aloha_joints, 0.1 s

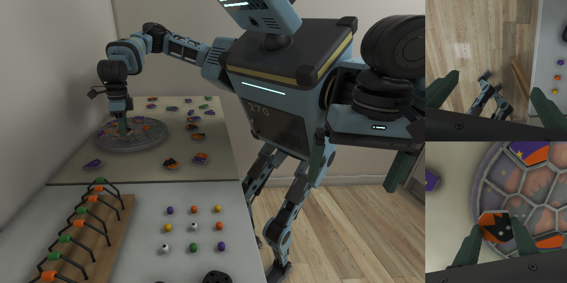R joints -25 127 50 102 106 -74 68, 518 -335 73, 0 0 -100, -47 -88 0, 44. L joints 122 73 -60 121 -73 115 -90, 392 363 201, 0 0 -100, 61 -79 0, 110. Torso joints 324. Base. Camera 773 445 439, -58 -66 -48, -76 65 1
[2.131, 1.269, -1.040, 2.115, -1.280, 2.014, -1.577, 1.00, -0.431, 2.212, 0.871, 1.786, 1.859, -1.289, 1.192, 0.40, 0.324, 0.000, 0.000, 0.000]

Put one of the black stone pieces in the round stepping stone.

[2.129, 1.270, -1.041, 2.116, -1.281, 2.012, -1.578, 1.00, -0.394, 2.167, 0.809, 1.811, 1.847, -1.277, 1.562, 0.31, 0.324, 0.000, 0.000, 0.000]
